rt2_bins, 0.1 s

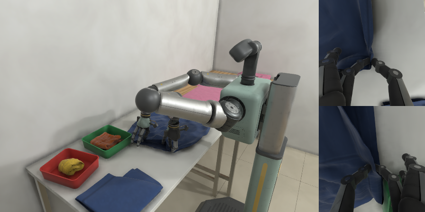R 552 217 29, 1 17 -99, -1 99 17, 0, tips 0 -9 146, 23 78 145, 0 8 148, -23 77 145. L 350 208 32, 5 -3 -100, -84 54 -6, 0, tips 0 7 146, 23 -78 145, 0 -10 148, -23 -78 145. Base. Camera -181 1097 764, 52 -75 -41, -82 -57 0

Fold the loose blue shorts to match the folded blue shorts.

0 128 128 128 128 128 128 255 128 128 128 128 128 128 128 128 128 128 128 128 128 128 128 128 128 128 255 128 128 128 128 128 128 128 128 128 128 128 128 128 128 128
